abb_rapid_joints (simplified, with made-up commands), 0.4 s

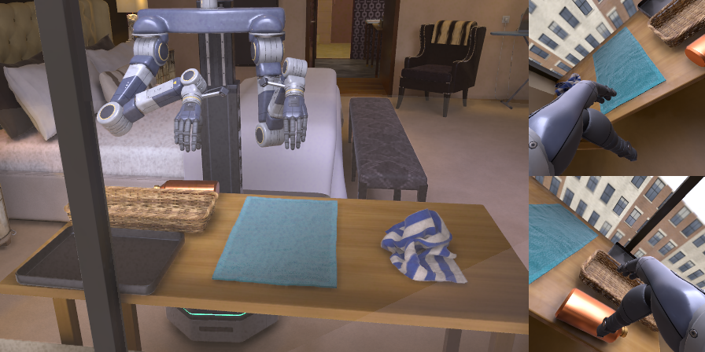R joints 17 49 -82 116 0 -99 71, 448 5 165, 27 4 -96, 96 2 27, 96, tips 15 -12 123, 21 106 124, 4 106 125, -13 107 122, -28 104 102. L joints 18 12 13 134 17 -112 -20, 363 293 163, 0 0 -100, -100 0 0, 96, tips 15 12 123, 21 -106 124, 4 -106 125, -13 -107 122, -28 -104 102. Torso joints 569. Base. Camera 1848 302 617, -93 -6 -36, -6 100 -1
T_ROB_R: MoveAbsJ [17.1,48.7,-82.2,115.6,-0.1,-99.3,71.4], v10, fine, tool0;
T_ROB_R: g_MoveTo 96.0;
T_ROB_R: Set_thumb [15.0,-12.0,123.1];
T_ROB_R: Set_index [21.1,105.6,124.2];
T_ROB_R: Set_middle [3.9,106.3,125.3];
T_ROB_R: Set_ring [-12.5,106.7,121.6];
T_ROB_R: Set_little [-28.2,104.4,102.2];
T_ROB_L: MoveAbsJ [18.3,12.2,12.7,133.9,17.1,-112.3,-20.2], v10, fine, tool0;
T_ROB_L: g_MoveTo 96.0;
T_ROB_L: Set_thumb [15.1,12.0,123.1];
T_ROB_L: Set_index [21.1,-105.7,124.2];
T_ROB_L: Set_middle [4.0,-106.3,125.3];
T_ROB_L: Set_ring [-12.5,-106.9,121.6];
T_ROB_L: Set_little [-28.1,-104.4,102.2];
Set_torso [569.1];
Set_base [0.0,0.0,0.0];

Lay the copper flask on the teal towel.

T_ROB_R: MoveAbsJ [21.2,49.3,-88.4,115.4,2.1,-99.5,75.3], v100, fine, tool0;
T_ROB_L: MoveAbsJ [18.3,11.9,12.7,133.9,17.1,-112.1,-20.3], v10, fine, tool0;
